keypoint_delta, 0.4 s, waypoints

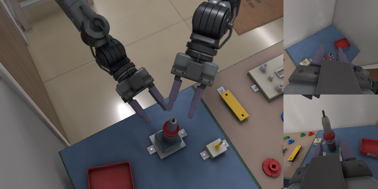R 39 779 289, 60 23 -77, -79 0 -62, 53. L 91 654 252, -30 56 -78, -94 0 35, 40. Camera 914, 0 91 40, 100 0 0

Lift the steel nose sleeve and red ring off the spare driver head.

R545514454500485494498485496 L494592487489501510485501502
